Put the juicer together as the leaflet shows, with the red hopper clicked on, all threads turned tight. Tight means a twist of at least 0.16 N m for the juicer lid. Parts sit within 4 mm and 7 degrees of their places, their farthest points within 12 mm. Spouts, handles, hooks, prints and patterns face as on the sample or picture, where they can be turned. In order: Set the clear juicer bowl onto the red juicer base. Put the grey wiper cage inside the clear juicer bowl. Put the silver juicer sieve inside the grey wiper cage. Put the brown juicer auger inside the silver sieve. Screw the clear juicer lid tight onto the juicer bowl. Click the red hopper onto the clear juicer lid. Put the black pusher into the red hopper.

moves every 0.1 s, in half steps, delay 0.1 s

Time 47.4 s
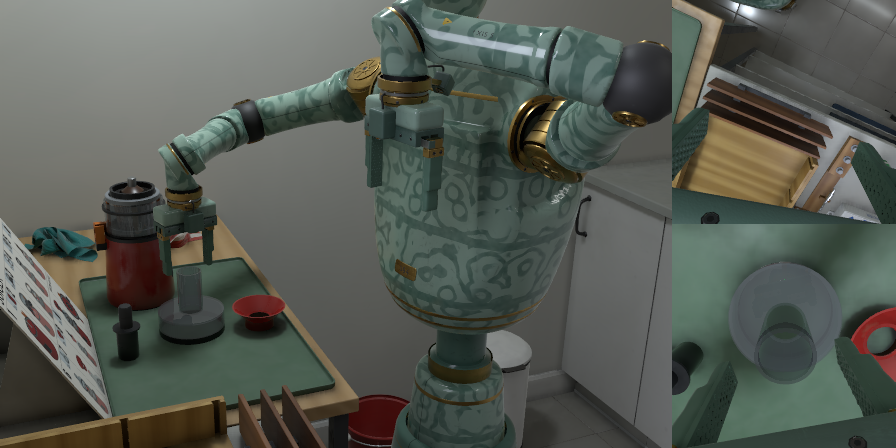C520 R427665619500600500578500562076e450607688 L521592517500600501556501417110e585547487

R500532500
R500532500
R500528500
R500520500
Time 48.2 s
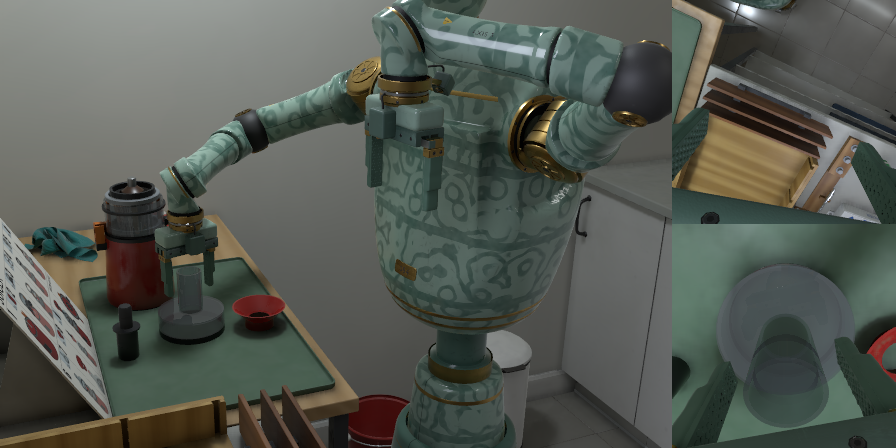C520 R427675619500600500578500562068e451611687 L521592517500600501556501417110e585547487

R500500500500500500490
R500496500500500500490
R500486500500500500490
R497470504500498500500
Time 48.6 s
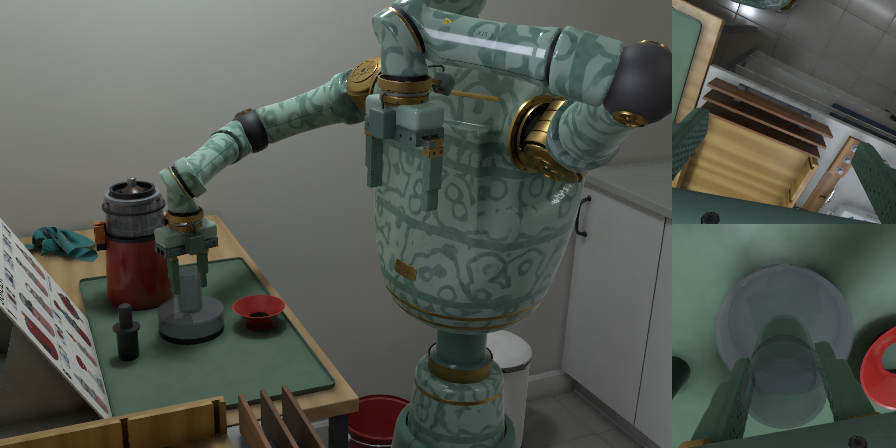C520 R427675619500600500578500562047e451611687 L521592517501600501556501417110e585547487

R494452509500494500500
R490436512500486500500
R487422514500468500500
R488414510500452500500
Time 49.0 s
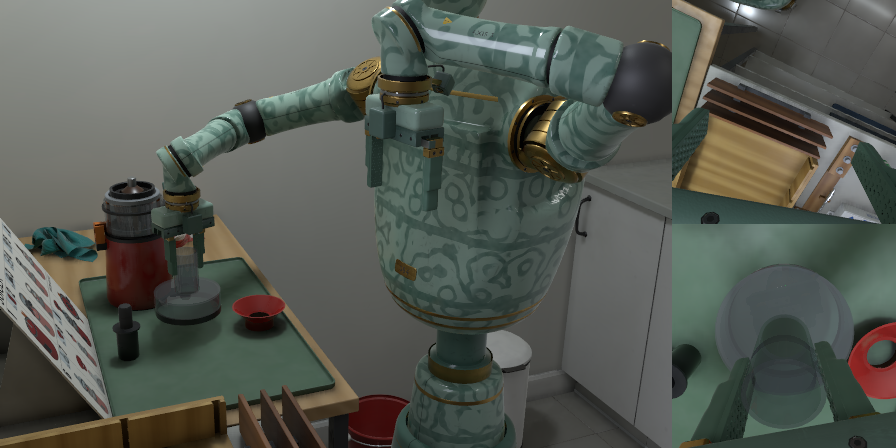C520 R425663621500600500572500569047e450606689 L521592517500600501556501417110e585547487

R490412510500442500500
R492414509500438500500
R492416509500438500500
R492416509500438500500
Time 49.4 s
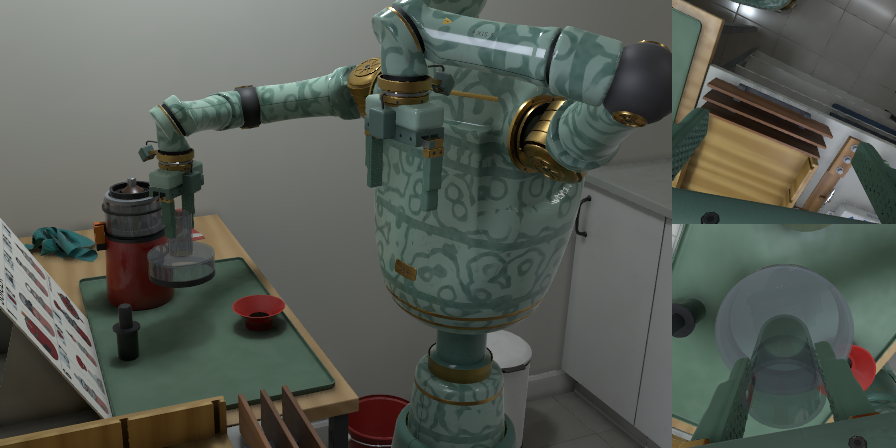C520 R422645623500600500536500593047e449599691 L521592517500600501556501417110e585547487

R490416508500438500500
R490416508500438500500
R488418510500438500500
R485420514500438500500
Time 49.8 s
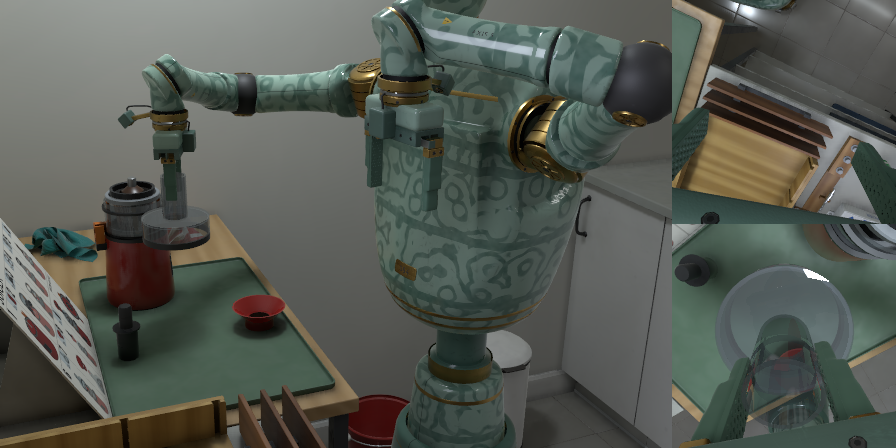C520 R420626625500600500489500599047e447592690 L521592517501600501556501417110e585547487

R481422517500438500500e496452499
R476424522500440502500e499444504
R468432531500448502500e503448507
R461444538500460500500e502458502
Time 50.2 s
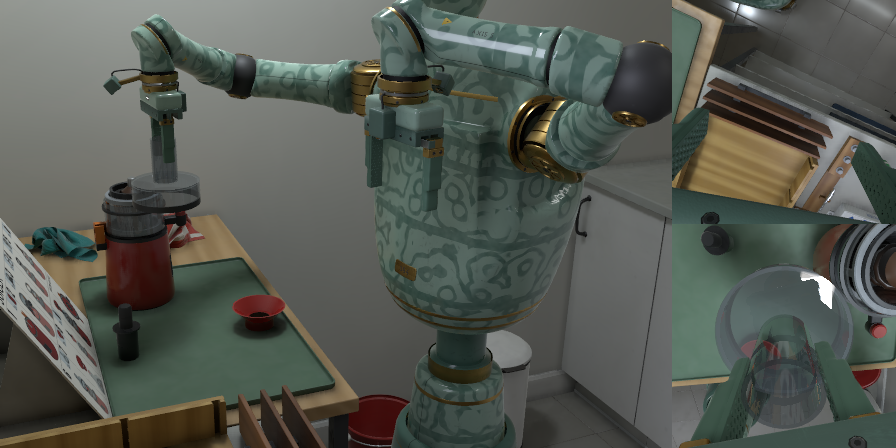C520 R415610629500600500446500584047e446582690 L521592517500600501556501417110e585547487

R458466539500476500500e503474505
R464486532500488502500e505486509
R480496519
hold
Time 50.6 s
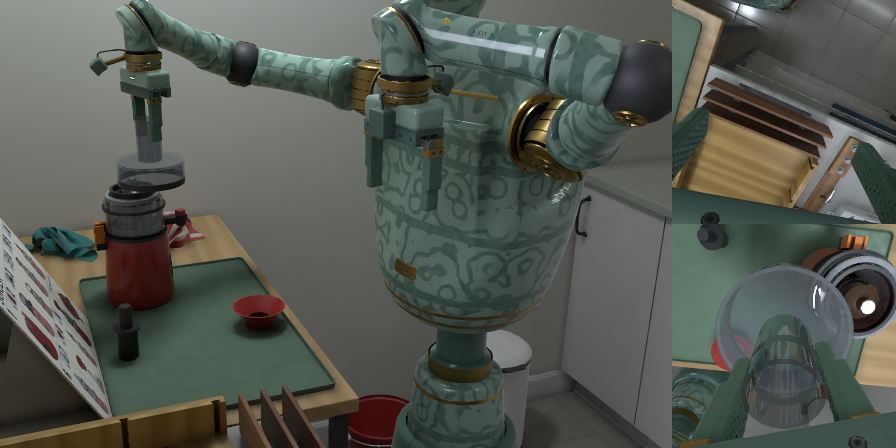C520 R407604637500600500433500574047e447576691 L521592517501600501556501417110e585547487

hold
hold
hold
hold
R487498518
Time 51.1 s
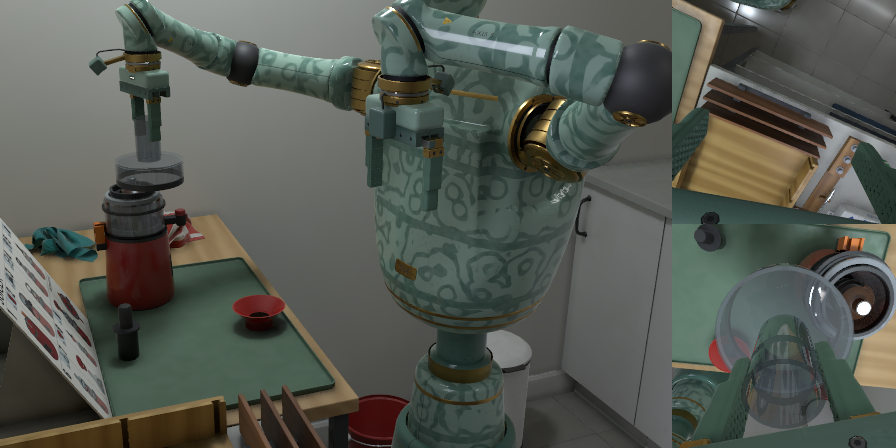C520 R407604637500600500433500574047e447576692 L521592517500600501556501417110e585547487

R473500536e504492511
R467502547e509488516 Le500500500
R464502553e508494514
R462508552e503504509
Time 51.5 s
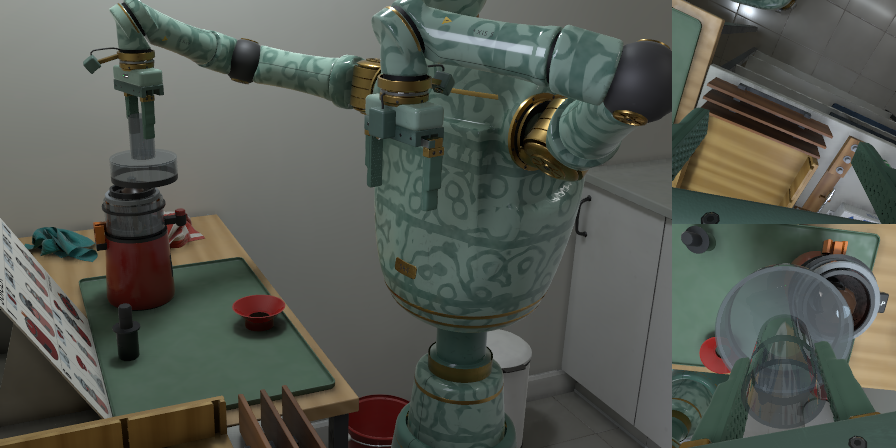C520 R402604643500600500433500574047e448575694 L521592517500600501556501417110e585547487

R463512548
R468524543
R478536535
R489538518
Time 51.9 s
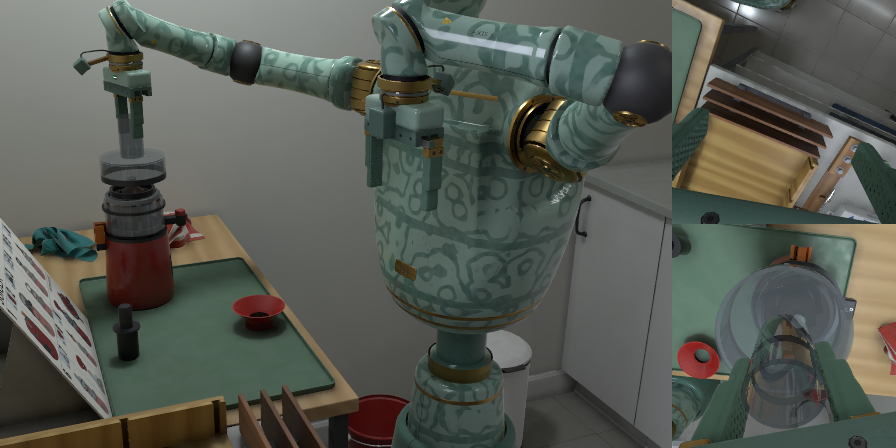C520 R394607654500600500433500574047e449576695 L521592517500600501556501417110e585547487

R497534506
R500534500
R500538498
R500534500
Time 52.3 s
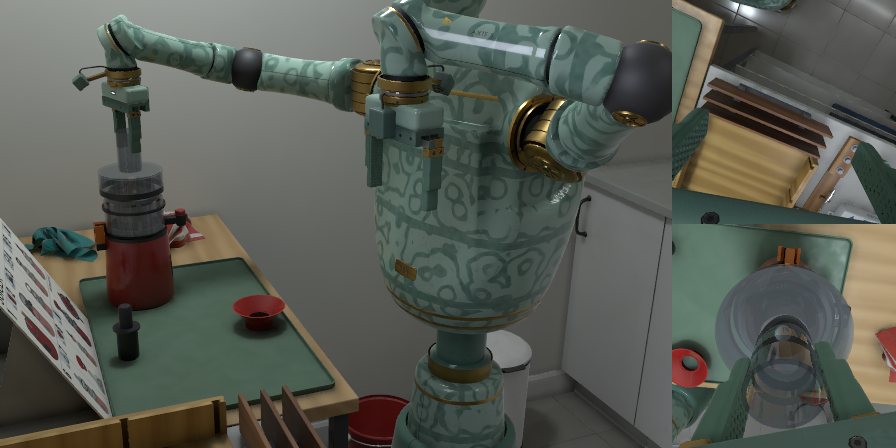C520 R392616656500600500433500574047e450580697 L521592517500600501556501417110e585547487

R502526500
R502514500
hold
hold
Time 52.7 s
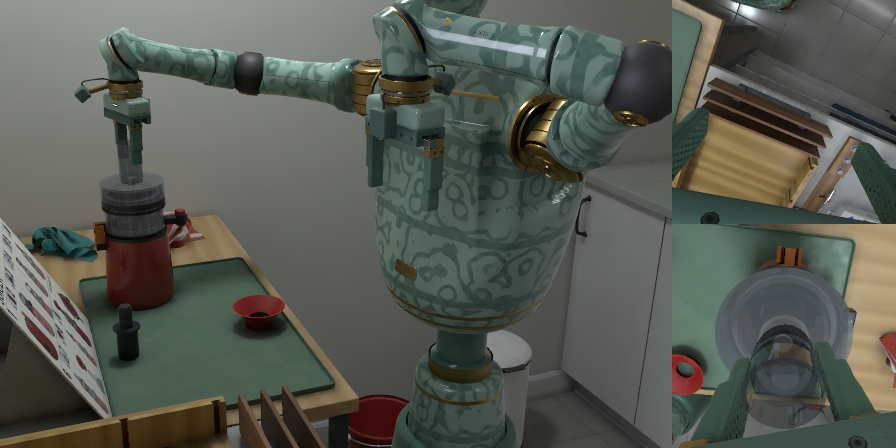C520 R392621656499600500433499574047e450582698 L521592517500600501556501417110e585547487

hold
R500508502500514498500
R500508502500532498500
R500508502498550498500
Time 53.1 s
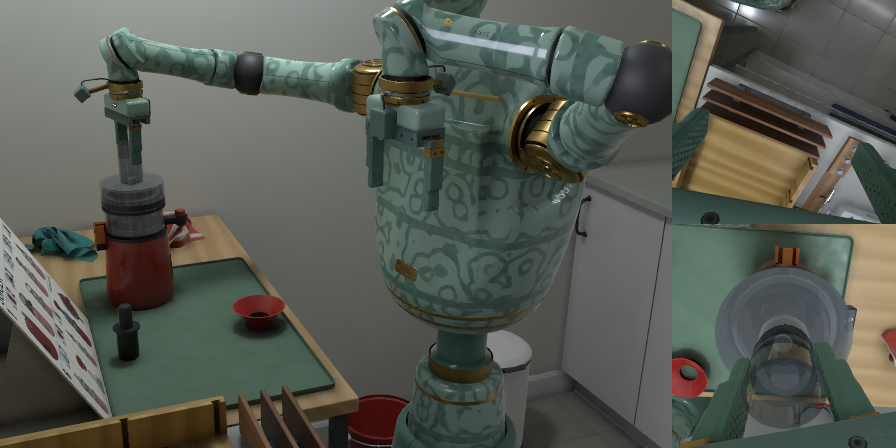C520 R392621656499600500439499579047e450582698 L521592517500600501556501417110e585547487

R500508502498564498500
R500508502498574498500
R500508502498578498500
R500510502498580498500
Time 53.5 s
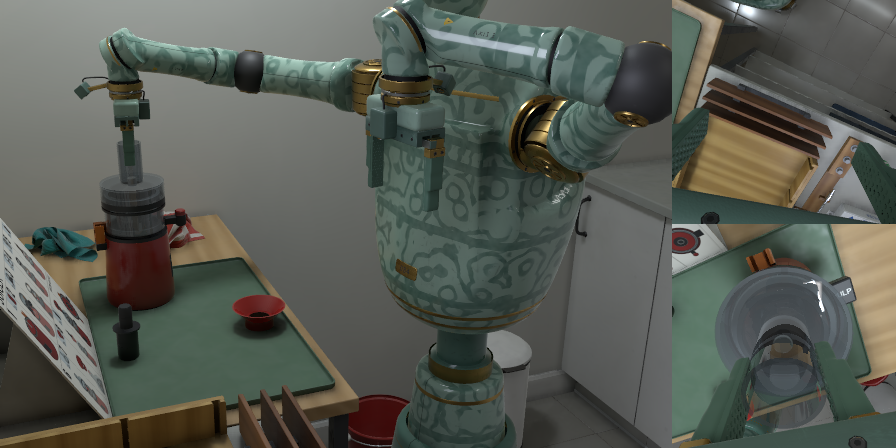C520 R392621656499600501483499599047e450581698 L521592517500600501556501417110e585547487

R500510500496580497500
R500510502496580497500
R500510502496580497500
R500510500496580497500
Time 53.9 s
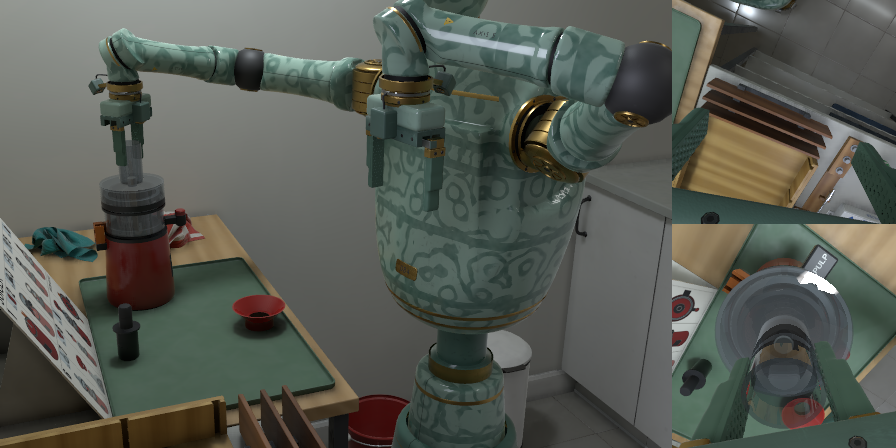C520 R392621656499600501541499591047e450580698 L521592517500600501556501417110e585547487

R500510500496582497500
R500510500496582499500
R500510500496580499500e503488507
R500510500494580499500e505492507
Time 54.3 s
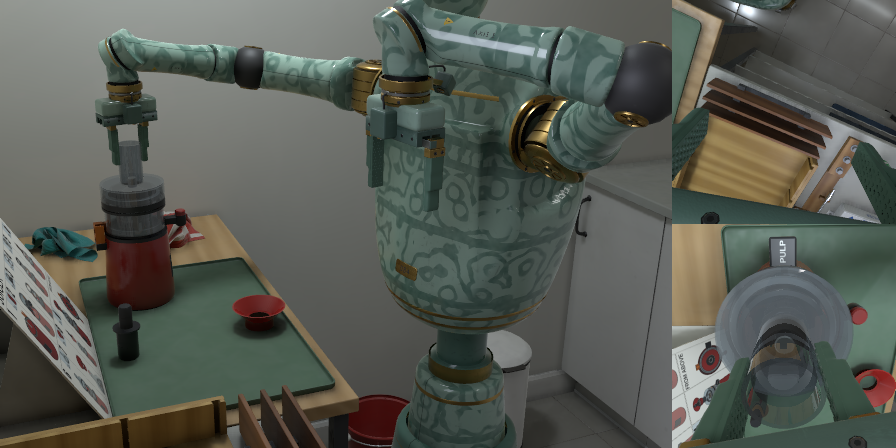C520 R392621656500600502586499552047e450579698 L521592517500600501556501417110e585547487

R500510502494580499500e503498507
R500510502496580499500e503498507
R500510500496582499500
R500510500496582499500
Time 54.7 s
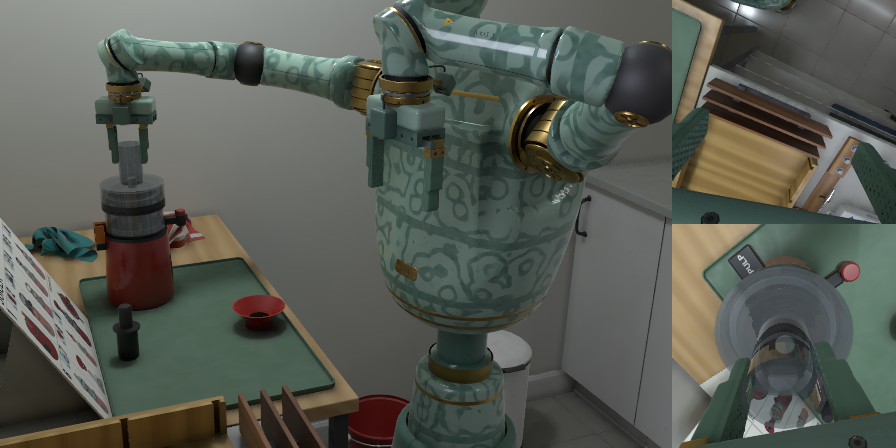C520 R392621656500600501600500495047e450577698 L521592517500600501556501417110e585547487

R500510502498580500500
R502510502498580500500
R502510502498580500500
R500510500498576500500
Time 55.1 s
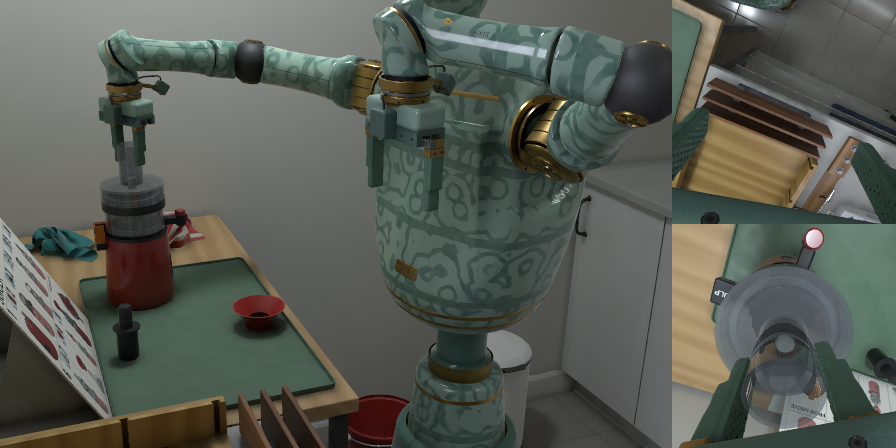C520 R392622656500600501580500439047e451576698 L521592517500600501556501417110e585547487

R500510500498568500500
R500510500498552500500
R499508506498540500500
R499508506498530498500
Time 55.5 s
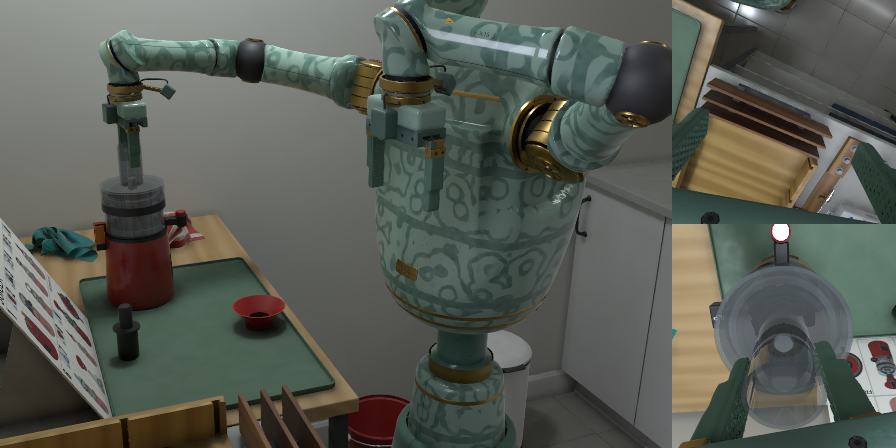C520 R392622655499600500551501414047e451575698 L521592517500600501556501417110e585547487

hold
hold
R499510504500510498522
hold
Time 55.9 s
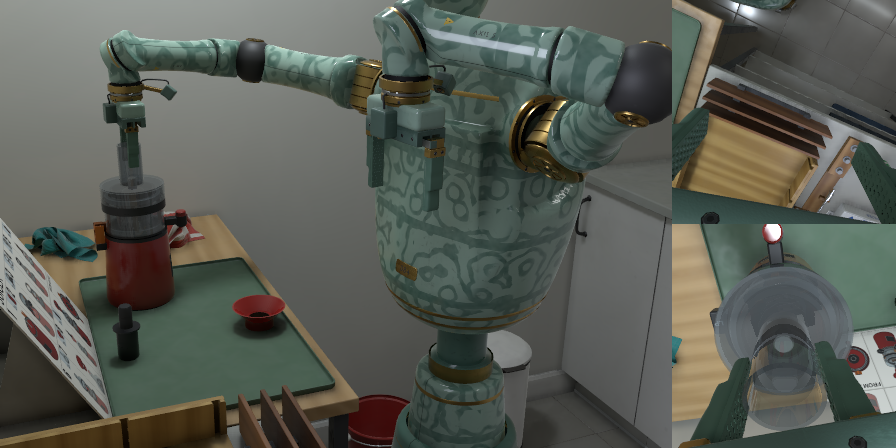C520 R393622655499600500545500411047e451575699 L521592517500600501556501417110e585547487

hold
R500498500
R502492500
R502474500
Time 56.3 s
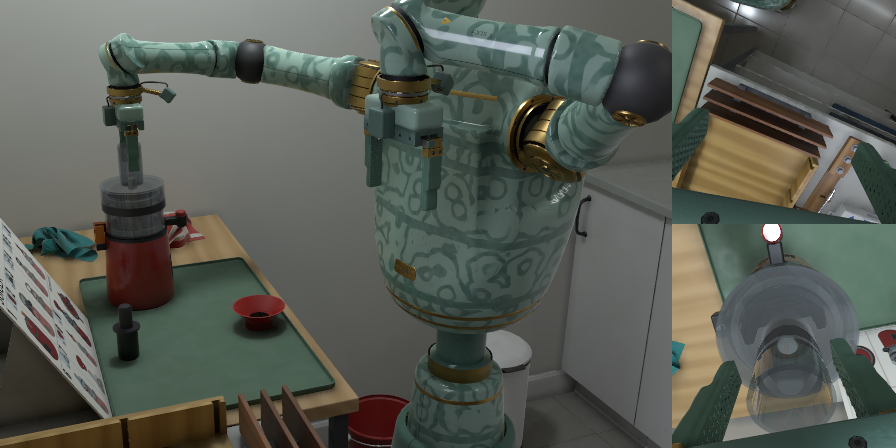C520 R392623656500600500541500409069e451576699 L520592517500600501556501417110e585547487

R500454500
R500442500
R504438499
R513444494
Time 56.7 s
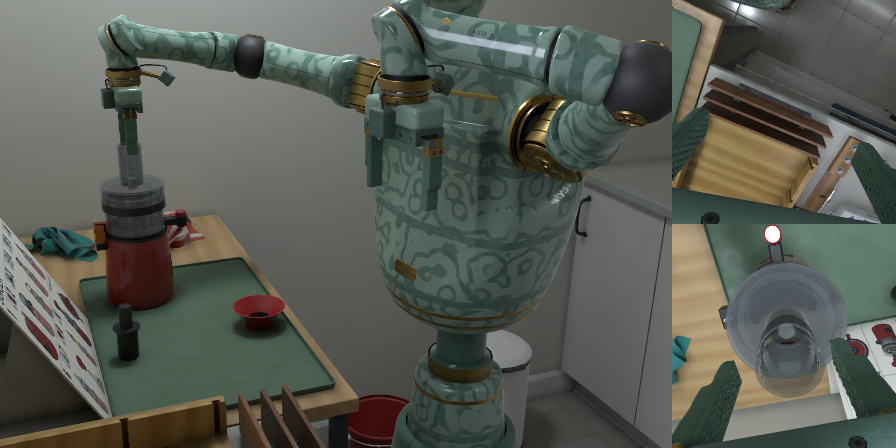C520 R392613656499600500541500409069e451573698 L521592517500600501556501417110e585547487

R526456490
R550478481500500498500
R570500472500498498540
R581524468
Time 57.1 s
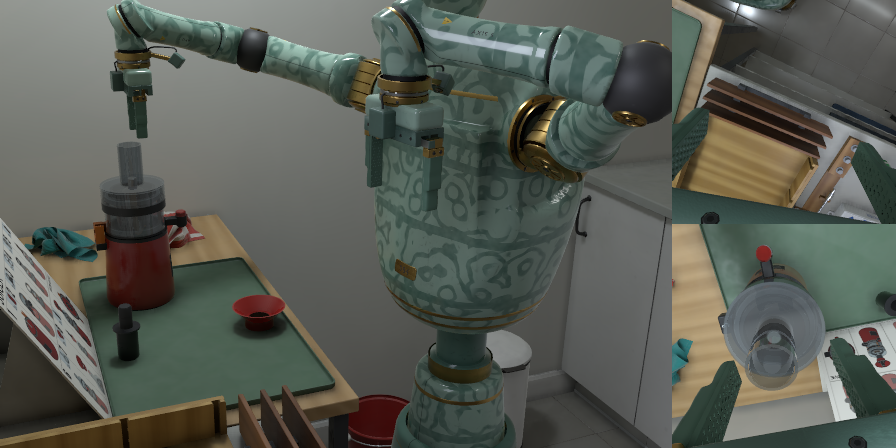C520 R400606653500600500541500409069e452570699 L521592517501600501556501417110e585547487

R585544466
R583558466
R579566469
R574572471
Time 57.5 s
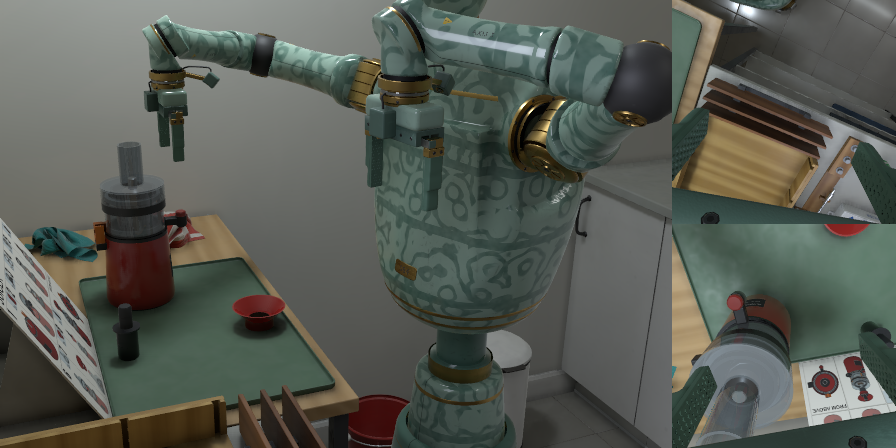C520 R418615646499600500542501409109e456573706 L521592517501600501556501417110e585547487

R570574472498498498500
R568578473
R566580473e498512502
R561582474e495508495
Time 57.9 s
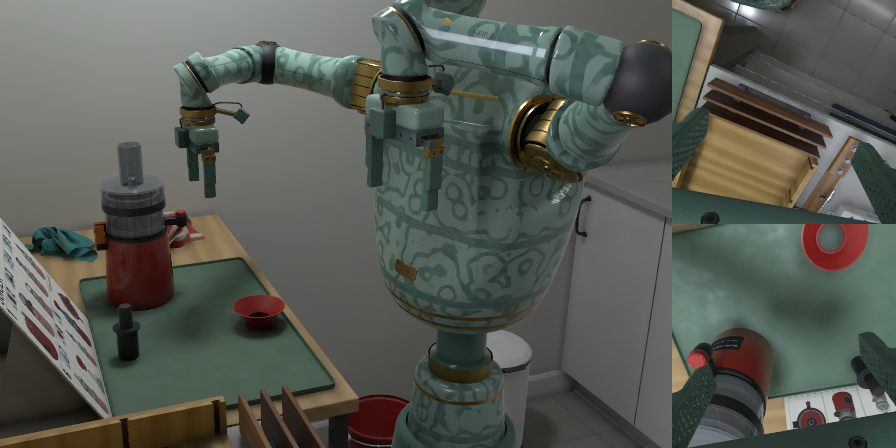C520 R431630641500600500542500409109e458578708 L521592517500600501556501417110e585547487

R559582476500498500500
R559584478
R557584478
R553586479
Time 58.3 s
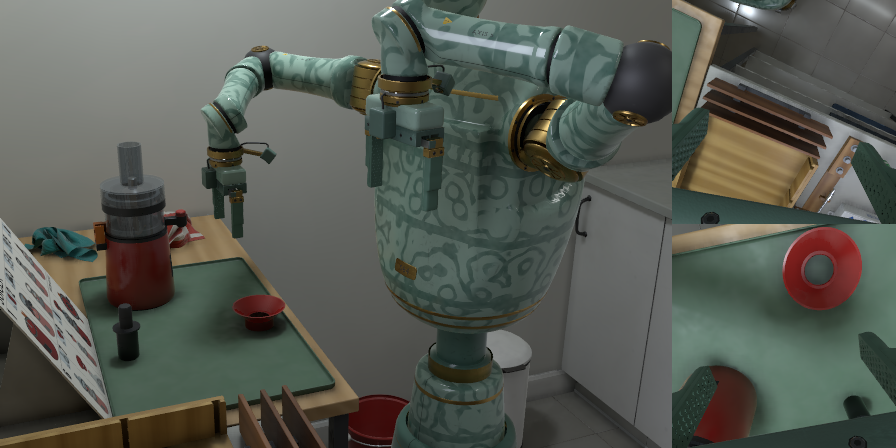C520 R446650635500600500543501410109e456581706 L521592517500600501556501417110e585547487

R551586479500498500500
R550588481
R548584482
R537568486
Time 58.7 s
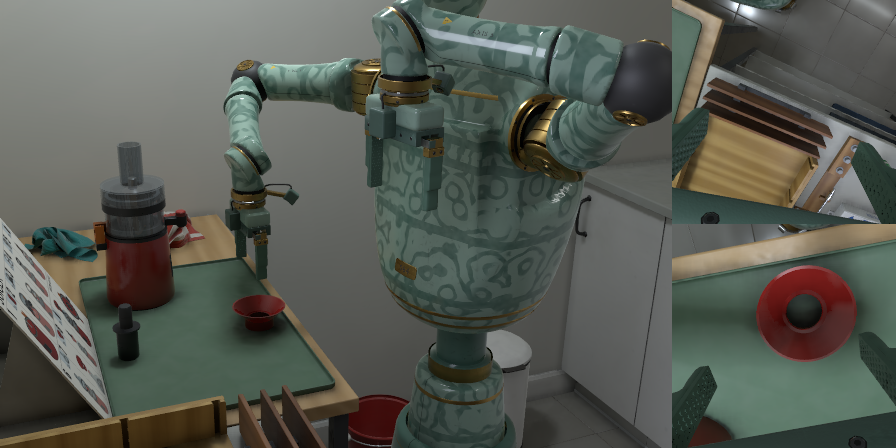C520 R457670630500600501544501410109e451587699 L521592517500600501556501417110e585547487

R526550490
R515526495
hold
hold
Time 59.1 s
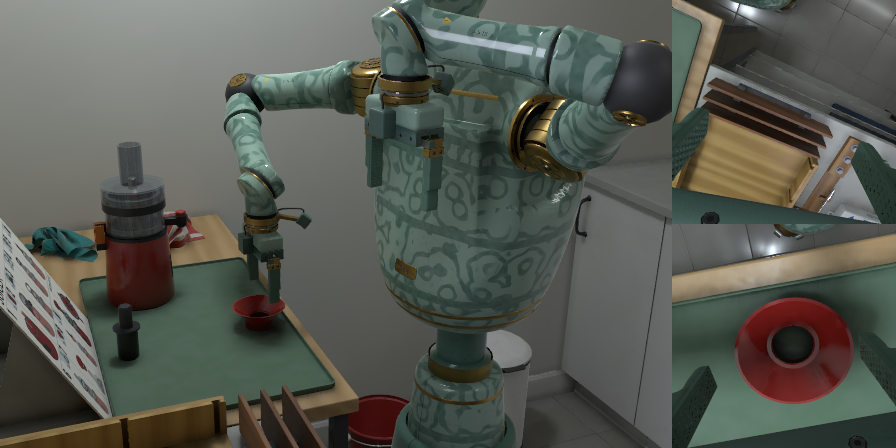C520 R462679628500600500544500410109e448593693 L521592517500600501556501417110e585547487

hold
hold
R492508490
R483516483
R486526487
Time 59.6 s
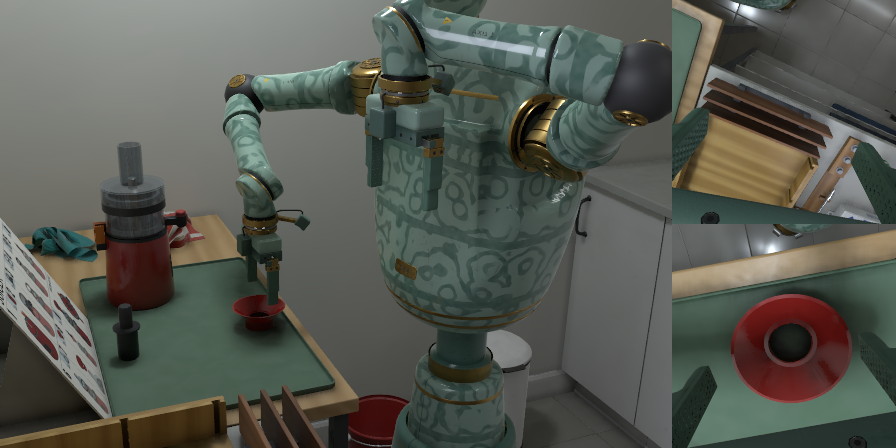C520 R461680627500600500544500410109e448593692 L521592517500600501556501417110e585547487

R495530495e493508482
R500528500
R500524500
R500522500
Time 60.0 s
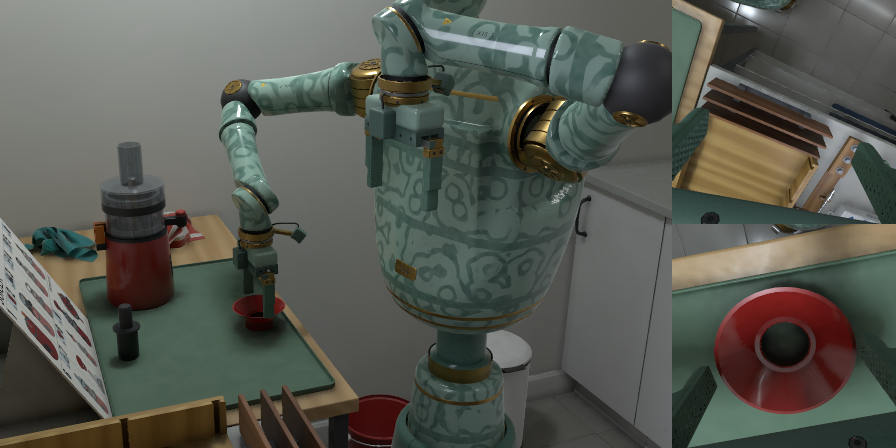C520 R459686626500600500544500410109e446595688 L521592517500600501556501417110e585547487

R500520500
R500512500
hold
hold
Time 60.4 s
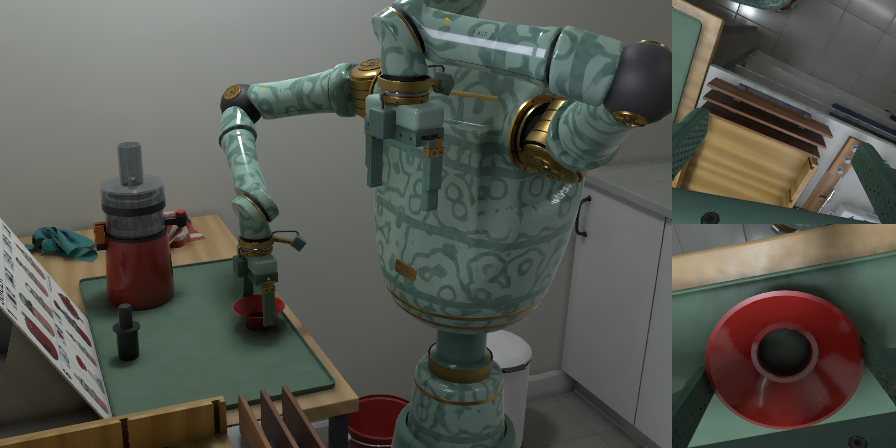C520 R459690626500600500544500410109e446597687 L521592517500600501556501417110e585547487

R502500500500500500460
R500500500500500500460
R500500500500500500460
R500498502500500500490
R500496502500500500490
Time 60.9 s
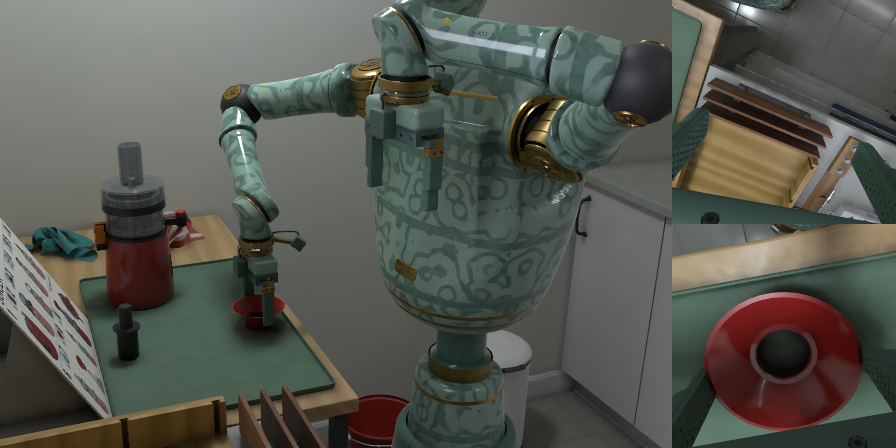C520 R460690625500600500544500410104e446597687 L521592517500600501556501417110e585547487

R500484500500500500490
R498468500
R489450504
R476432508500498500500
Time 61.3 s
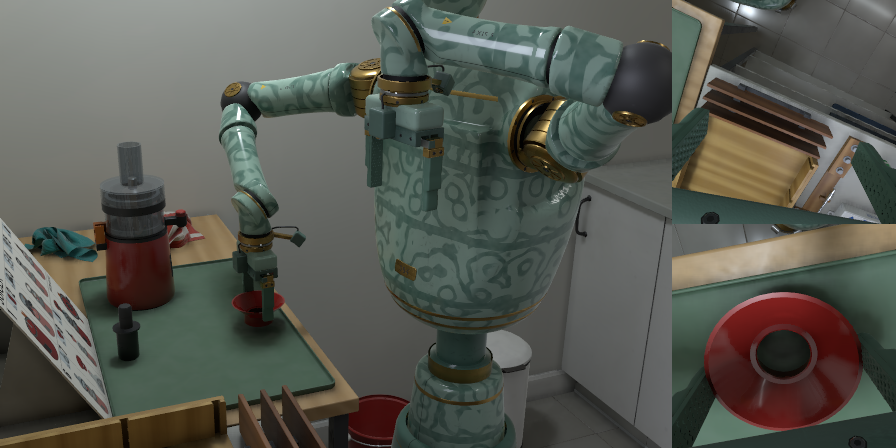C520 R459686626500600500544500410104e447596688 L521592517500600501556501417110e585547487

R468418510500494500500
R461410511500492500500
R457408513500488500500
R455408514500486500500
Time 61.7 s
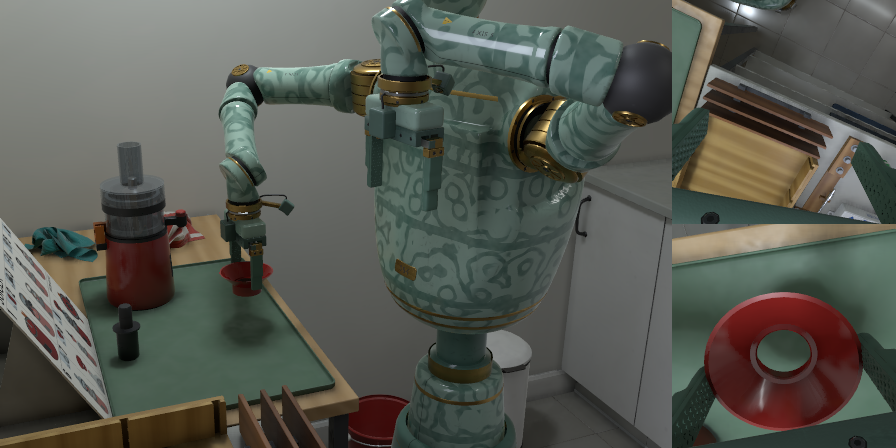C520 R452669628500600500547500412104e449587696 L521592517500600501556501417110e585547487

R455408514502486500500
R453408514502486500500
R451408516500486500500
R451408516500486500500
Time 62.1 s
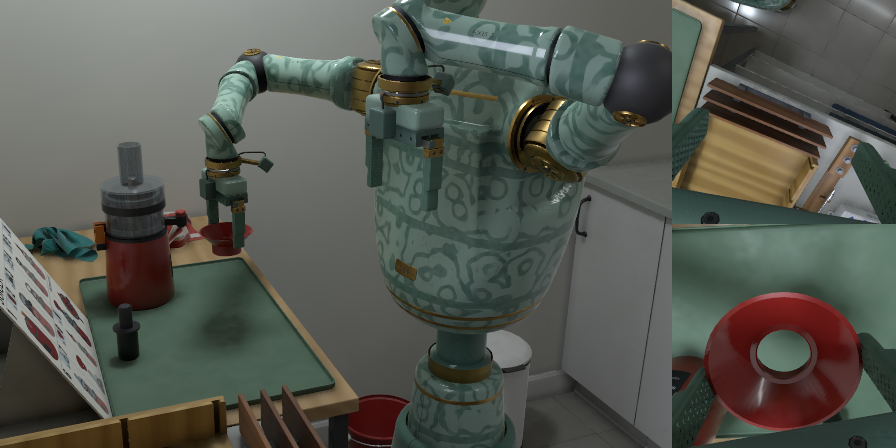C520 R442649631500600500556500417104e453581702 L521592517500600501556501417110e585547487

R451410516500488500500
R448412517502488500500
R444412516502486500500e499470494
R444412516500486500500e496470489
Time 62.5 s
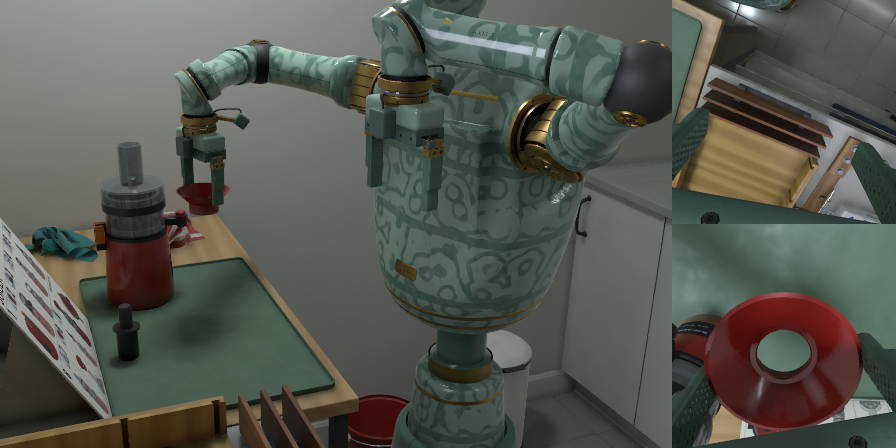C520 R431630634500600500564500423104e454576704 L521592517500600501556501417110e585547487

R442414518500486500500e495468485
R440418520502488500500e491470480
R435422521502490502500
R433430521500492502500
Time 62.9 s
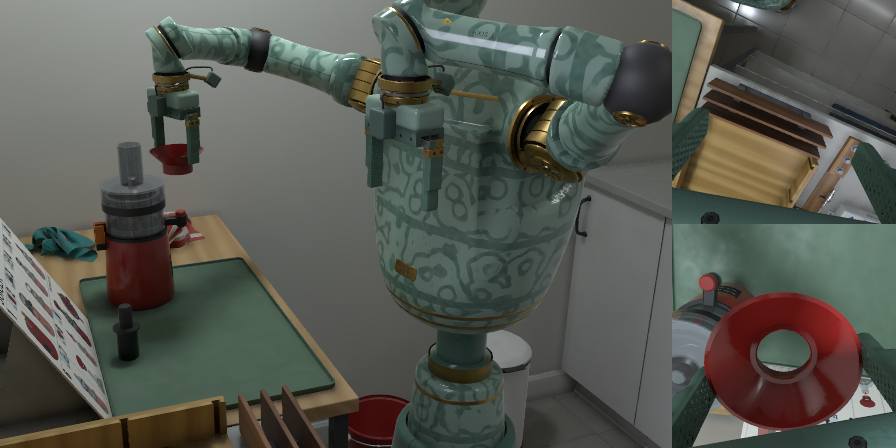C520 R418611638501600500572499430104e453569701 L521592517500600501556501417110e585547487

R442448518
R457466515
R476484508502500502500
hold
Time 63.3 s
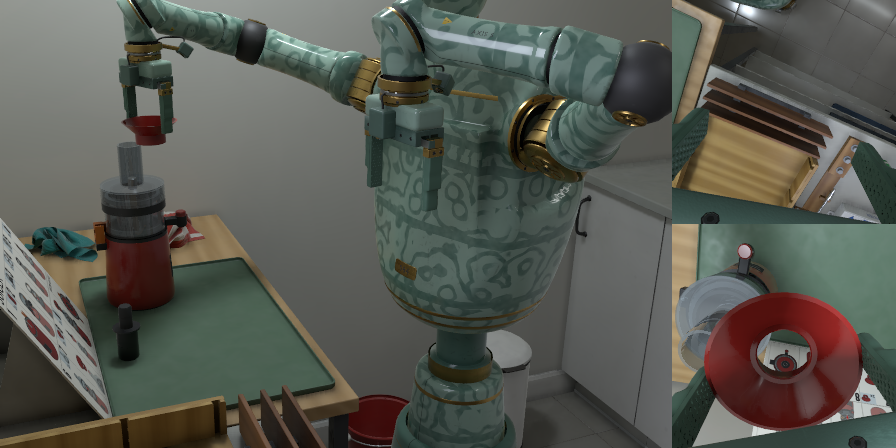C520 R406599642501600499574499433104e451565696 L521592517500600501556501417110e585547487

hold
hold
R482500519
R465500536
